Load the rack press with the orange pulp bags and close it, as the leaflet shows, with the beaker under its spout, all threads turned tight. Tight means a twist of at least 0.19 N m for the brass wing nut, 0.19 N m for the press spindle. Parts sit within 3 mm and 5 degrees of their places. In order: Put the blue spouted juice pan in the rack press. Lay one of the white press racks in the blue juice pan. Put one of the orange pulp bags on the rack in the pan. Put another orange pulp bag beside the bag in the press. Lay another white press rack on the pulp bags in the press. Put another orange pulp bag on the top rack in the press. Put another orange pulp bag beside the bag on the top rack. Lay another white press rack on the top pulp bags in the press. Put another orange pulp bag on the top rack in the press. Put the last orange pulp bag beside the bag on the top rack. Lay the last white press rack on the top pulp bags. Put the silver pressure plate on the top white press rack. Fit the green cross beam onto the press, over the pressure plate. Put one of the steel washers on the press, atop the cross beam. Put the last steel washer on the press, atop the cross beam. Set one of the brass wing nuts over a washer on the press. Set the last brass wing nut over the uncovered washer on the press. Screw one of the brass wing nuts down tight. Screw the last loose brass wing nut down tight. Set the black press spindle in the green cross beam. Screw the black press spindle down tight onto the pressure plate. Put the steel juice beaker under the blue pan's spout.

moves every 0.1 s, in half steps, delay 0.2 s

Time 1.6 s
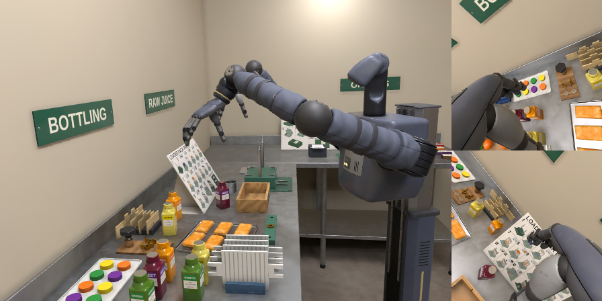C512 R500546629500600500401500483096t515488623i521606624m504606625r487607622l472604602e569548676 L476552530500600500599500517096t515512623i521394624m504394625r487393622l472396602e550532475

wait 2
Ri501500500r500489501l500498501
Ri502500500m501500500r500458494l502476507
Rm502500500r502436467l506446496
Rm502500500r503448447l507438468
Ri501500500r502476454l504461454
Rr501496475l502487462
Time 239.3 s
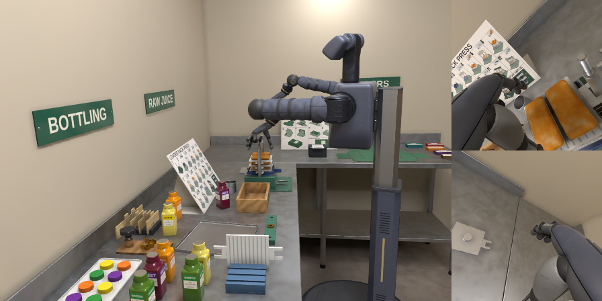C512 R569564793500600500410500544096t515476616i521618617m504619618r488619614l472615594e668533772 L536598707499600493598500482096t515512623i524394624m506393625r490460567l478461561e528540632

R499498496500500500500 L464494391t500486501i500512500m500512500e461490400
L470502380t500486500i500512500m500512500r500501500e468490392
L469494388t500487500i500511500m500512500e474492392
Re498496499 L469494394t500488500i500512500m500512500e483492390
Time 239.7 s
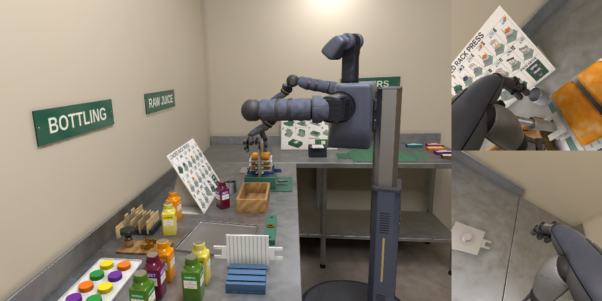C512 R568564794500600500410500544096t515476616i521618617m504619618r488619614l472615594e668533772 L528597685499600493598500482065t515492625i524413625m506411625r490460566l479461560e519539610

L466496398t500489500i500512500m500512500e491490384
L464496397t500491500i500512500m500512500e501494385
L464494397t500491500i500513500m500512500e510494384
L465494395t500491500i500508500m500511500e520494381
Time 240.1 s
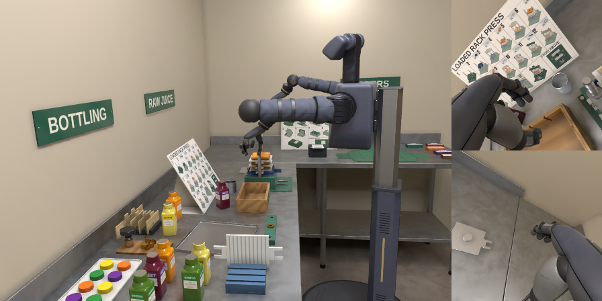C512 R569564794500600500410500544096t515476616i521618617m504619618r488619614l472615594e668533771 L522596665499600494598500482040t515480624i524426626m506424625r490460566l479461560e517537592

L466494393t500492500i500506500m500506500e531496378
L465494395498498499500t500496500i500503500m500504500e540498383
L464494399496492501500t500500499e544500396
L462496398494486500500t500496499i500504499m500504499r500500499l500500499e547500408
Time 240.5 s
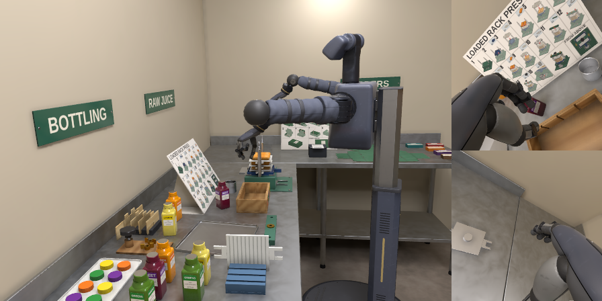C512 R569564793500600500410500544096t515476616i521618617m504619618r488619614l472615594e668533771 L514594642499600493598500482020t515470625i524436626m506436626r490460566l479461560e521536565

L462496398492478500500t500499500i500501500m500501500r500500499l500501500e545500422
Re500500500 L462496398491472501500r499500500l500500501e542500438
L462500398489468501500r500500501l500500501e539502449
L461502400487466500500e534506458
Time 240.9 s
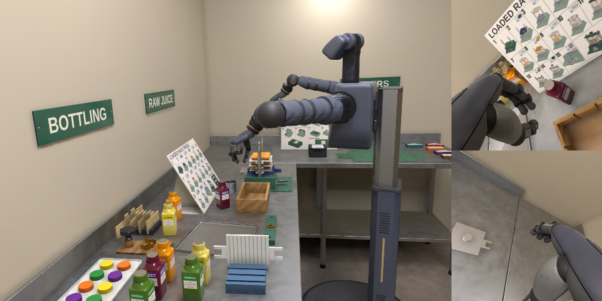C512 R569564793500600500410500544096t515476616i521618617m504619618r488619614l472615594e668532771 L505593617500599488600500497015t515469624i524438626m506438625r490460566l479461559e533536541

L461504400486464498500e529504467
L464512399486464498500e528506471
L466516398488464498500e529504473
L469518396489462496500
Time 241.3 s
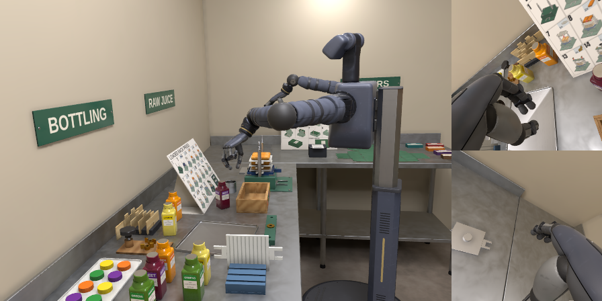C512 R569564793500600500410500544096t515476616i521618617m504619618r488619614l472615594e668532771 L497595595505598480597500523016t515469624i524438626m506438626r490460567l479461560e540537533

L473518396487462496500
L475518396487464494500
L475514396489464495500
L476512394489464495500
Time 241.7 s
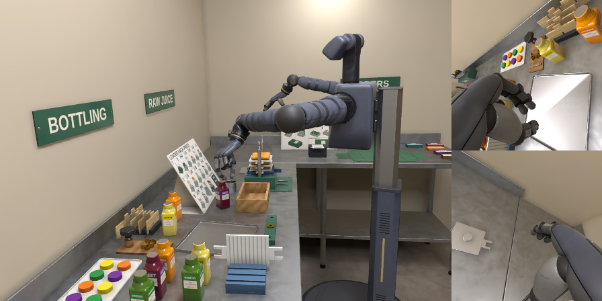C512 R569564793500600500410500544096t515476616i521618617m504619618r488619614l472615594e668533771 L491598572515595474587500549016t515469624i524438626m506438626r490460567l479461560e545539528

L478510393490466493500
L481508392490466493500
L485506393492466493500
L489506392492464493500
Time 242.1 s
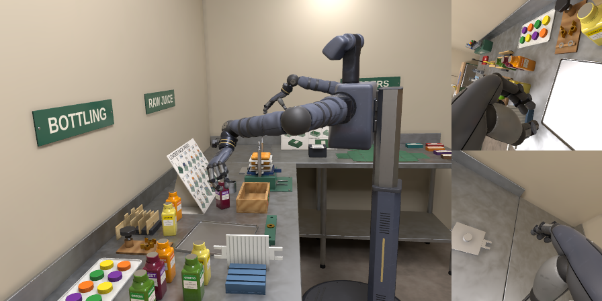C512 R569564793500600500410500544096t515476616i521618617m504619618r488619614l472615594e668533771 L487601549527592473571500570016t515469624i524438626m506438626r490460567l479461560e549540525

L496506390492464491500
L504508390493466489500
L512512391493466489500
L524514394493466489500
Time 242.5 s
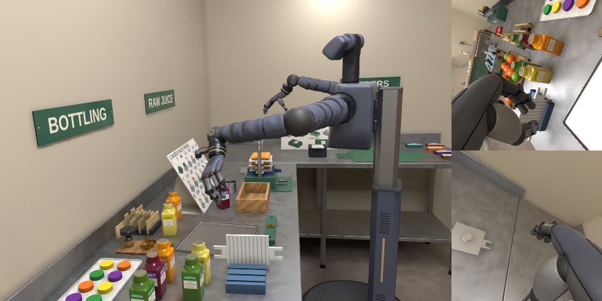C512 R569564793500600500410500544096t515476616i521618617m504619618r488619614l472615594e668533771 L486602526540589477550499587016t515469624i524438626m506438626r490460567l479461560e550541524

L535518400495464490500
L548522406495464490500
L558526411497466491500
L551522434499474491500
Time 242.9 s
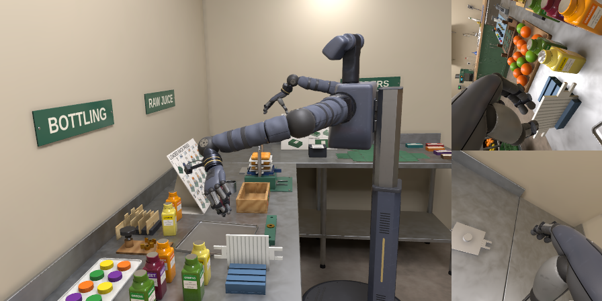C512 R569564793500600500410500544096t515476616i521618617m504619618r488619614l472615594e668533771 L493606504552584486525500597016t515469624i524438626m506438626r490460567l479461560e551542523

L526512468
L504502495498498499500
hold
hold
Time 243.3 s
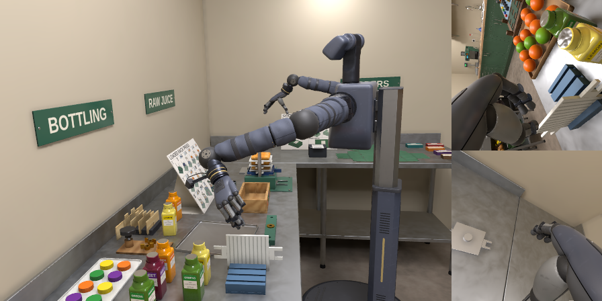C512 R569564793500600500410500544096t515476616i521618617m504619618r488619614l472615594e668533771 L500609495557582492514500599016t515469624i524438626m506438626r490460567l479461560e553542522

hold
L500524500
L499546502
L499554502
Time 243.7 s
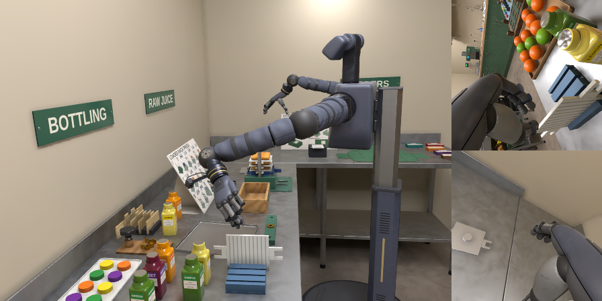C512 R569564793500600500410500544096t515476616i521618617m504619618r488619614l472615594e668533771 L500609496557582492514500599016t515469624i524438626m506438626r490460567l479461560e553542522

L499550502
R500500500 L500542500
L502532501
L502516501
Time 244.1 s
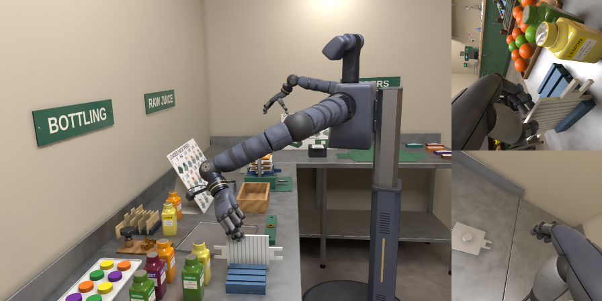C512 R568564793500600500410500544096t515476616i521618617m504619618r488619614l472615594e668533771 L500621496557582492514500599016t515469624i524438626m506438626r490460567l479461560e549545525

L500504500500502500500
hold
L500500500t500495500i500506500m500505500
hold
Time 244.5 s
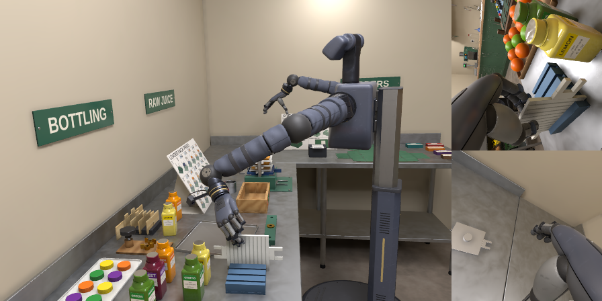C512 R568564793500600500410500544096t515476616i521618617m504619618r488619614l472615594e668533771 L500623496557582491514500599016t515469624i524438626m506438626r490460567l479461560e548546526

Lt500495500i500506500m500506500
Lt500495500i500507500m500506500
Lt500496500i500506500m500506500
Lt500499500i500503499m500501499
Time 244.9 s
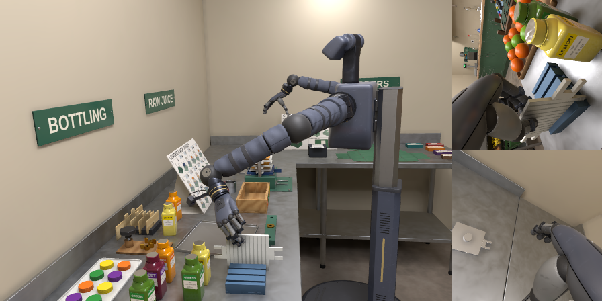C512 R568564793500600500410500544096t515476616i521618617m504619618r488619614l472615594e668533771 L500623496557582491515500599005t515464625i524444626m506444626r490460567l479461560e548546526

Lt501486494i498507496m499505496r500500498l500500498
Lt503473487i496512493m499510493r500500497l501500497
Lt504465482i495516491m499515492
Li496517491r500500497l501499497
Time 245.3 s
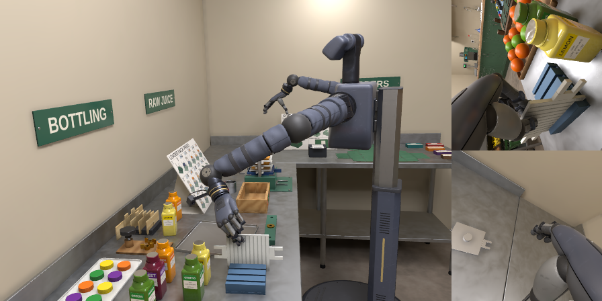C512 R568564793500600500410500544096t515476616i521618617m504619618r488619614l472615594e668533771 L500623496557582491514500599001t515462624i524446626m506447624r490460565l478461558e548546526

Lt505469484m499515492r500500497
Li503518492l501500498
Lr500500497l500500498
hold
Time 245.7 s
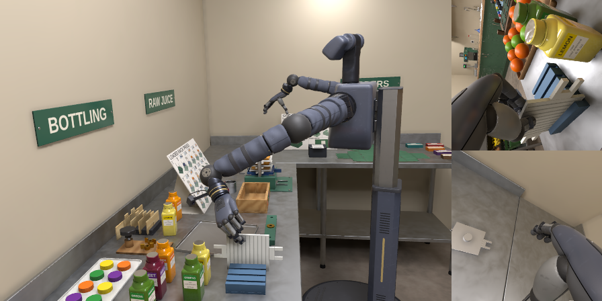C512 R568564793500600500410500544096t515476616i521618617m504619618r488619614l472615594e668533771 L500624496557582491515500599000t514462624i517447625m506447624r490460562l479460556e548546526

Lt502468484i498516493r500500497l500500498
hold
Li497515493r500499498l500499498
R503500478m500499500r500499501 L500492500
R505502435499502498500 L500480500
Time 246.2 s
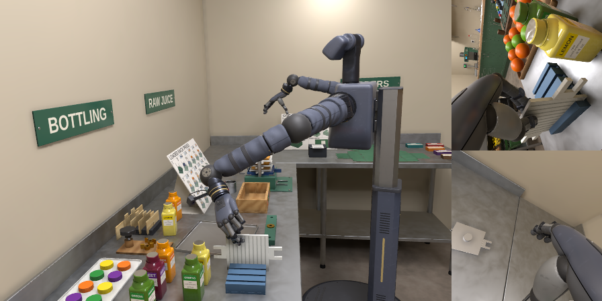C512 R569564793500600500410500544096t515476616i521618617m504619618r488619614l472615594e668533771 L500623496557582491514500599000t517462624i523447625m509447624r490460558l479460553e548546526

R506504404498506493500 L500458500m496515491r500499499l500499499
R503504394496514484500 L500432500
R495504394495520475500 L500414500
R488506396493524469500e416458508 L500410500m499515491r499499499
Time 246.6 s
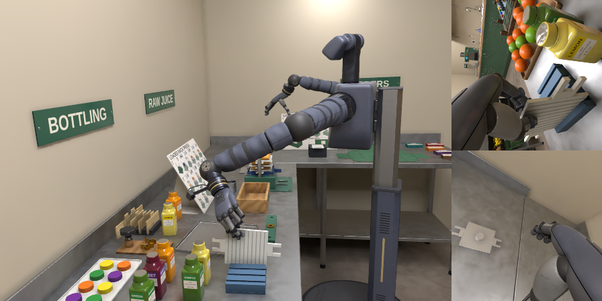C512 R570564779504600499412504547096t515476616i521618617m504618618r488618615l472615594e669533771 L500617496557582491515500599000t517462624i524447625m507447625r490459557l478459552e550545524

R483508399489524467500e403454502 L498410501500502500500
R481508398489524467500e397452494 L493410502500506500500
R481508398488526469500 L475416507500518500500
R478508399486526471500 L447428517499532502500
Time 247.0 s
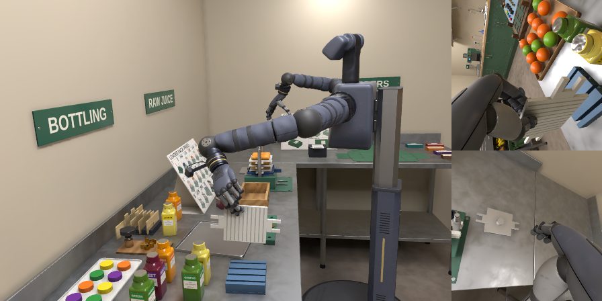C512 R567566753527596489427528562096t515476616i521618617m504618618r488618615l472615594e647523772 L499595496556582490517500599000t516462624i524447625m505447625r490458556l478459551e556541520

R476510401484524470500 L426442536499542504500
R475512403484524470500 L422454551500546506500
R475512403482526471500 L428464566500548506500t501468484r500499499
R477510403479528473500e415492464 L439474577501548504500
